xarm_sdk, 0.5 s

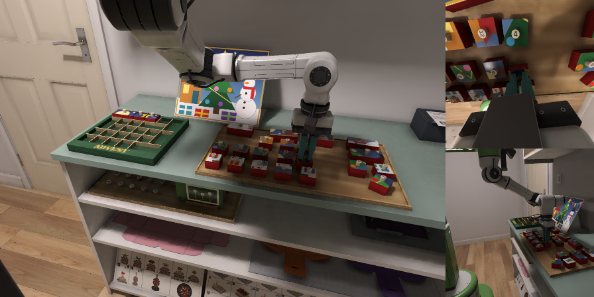R 589 -283 59, 0 0 -100, 11 -99 0, 12. Base. Camera -86 -238 467, 82 23 -52, 27 -96 0
arm.set_servo_cartesian([589.2, -283.2, 59.4, -180.0, 0.2, 6.3])
arm.set_gripper_position(104)
base.move(0.0, 0.0, 0.0)

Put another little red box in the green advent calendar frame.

arm.set_servo_cartesian([596.7, -257.2, 106.9, -180.0, 0.0, -5.6])
arm.set_gripper_position(0)
base.move(0.2, 0.0, 0.0)
